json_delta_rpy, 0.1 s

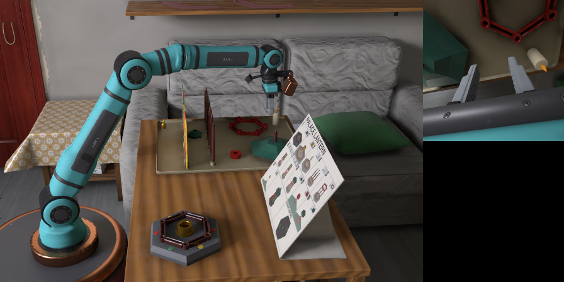R 804 484 124, 6 1 -100, -29 96 -1, 46. Base. Camera 944 -1379 931, -18 87 -46, 98 21 0

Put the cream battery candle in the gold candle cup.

{"arm": {"position": {"x": 5.0, "y": 21.7, "z": -1.6}, "rotation": {"roll": -0.3, "pitch": 0.8, "yaw": 0.0}}}
